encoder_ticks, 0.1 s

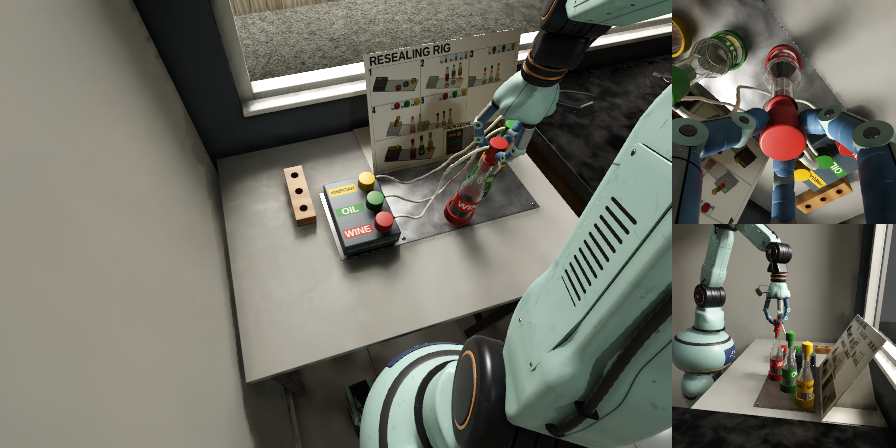R joints 33 12 107 3 57 -144, 373 -236 247, -1 0 -100, -33 94 0, 26, tips 0 -22 145, 17 11 146, -19 11 146. Torso joints 311. Base. Head -17 59. Camera 35 191 698, 49 -15 -86, -29 -96 0
2419,2187,3264,2082,2695,415,26,0,-22,145,17,11,146,-19,11,146,311,0,0,2048,1859,2719

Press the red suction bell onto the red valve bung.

2420,2190,3275,2084,2675,417,11,0,2,133,-11,-6,126,10,-6,126,311,0,0,2048,1859,2718
